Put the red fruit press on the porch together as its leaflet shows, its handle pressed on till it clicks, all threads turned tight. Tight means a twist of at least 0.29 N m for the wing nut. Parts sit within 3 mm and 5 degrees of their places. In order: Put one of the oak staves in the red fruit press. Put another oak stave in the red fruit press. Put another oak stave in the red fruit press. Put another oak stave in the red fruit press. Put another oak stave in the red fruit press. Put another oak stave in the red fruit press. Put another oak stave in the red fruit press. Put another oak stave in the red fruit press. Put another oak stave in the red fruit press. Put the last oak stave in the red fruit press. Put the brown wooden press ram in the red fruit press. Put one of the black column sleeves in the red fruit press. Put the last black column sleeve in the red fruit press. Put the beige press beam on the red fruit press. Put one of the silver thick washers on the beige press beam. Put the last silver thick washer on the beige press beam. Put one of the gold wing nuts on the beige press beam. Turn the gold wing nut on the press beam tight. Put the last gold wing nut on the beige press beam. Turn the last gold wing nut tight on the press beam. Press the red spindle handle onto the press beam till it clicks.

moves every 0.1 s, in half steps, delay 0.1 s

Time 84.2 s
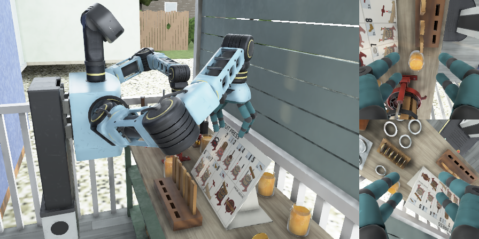C520 R540580446500600500416500554057t519463631i519537632m481536631r481464631e498558391 L503615535500600500405500467057t519537631i519463631m481463631r481537631e465557601

L505566466500504500500
L505582463499506499500
L502580472499506499500
L498566482
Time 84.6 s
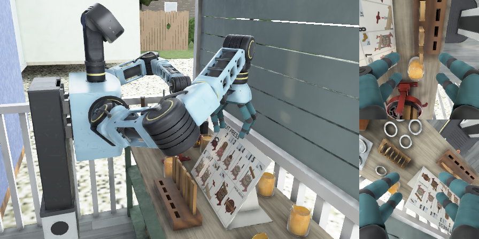C520 R540580445500600500416500554057t519463631i519537632m481536631r481464631e498558391 L504628529499600500405499470057t519537631i519463631m481463631r481537631e471563597

L497540492
L497520497500502497500
L497504500
hold
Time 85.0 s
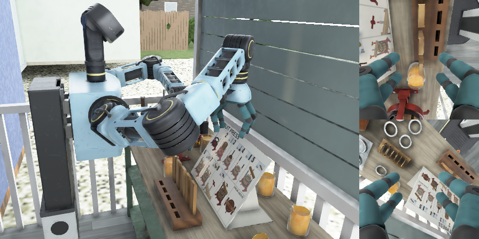C520 R540580445500600500416500554057t519463631i519537632m481536631r481464631e498558391 L504633528500600500404500471057t519537631i519463631m481463631r481537631e472565596

L496498502500500500500
L496502504
L492518514500498500500
L486538523500494500500
L484552526
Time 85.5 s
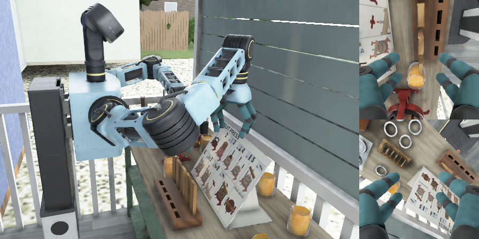C520 R540580445500600500416500554057t519463631i519537632m481536631r481464631e498558391 L504635529500600500404500471057t519537631i519463631m481463631r481537631e471566598

L485558522e493518513
L490554513500498500500
L496548504
L497530500
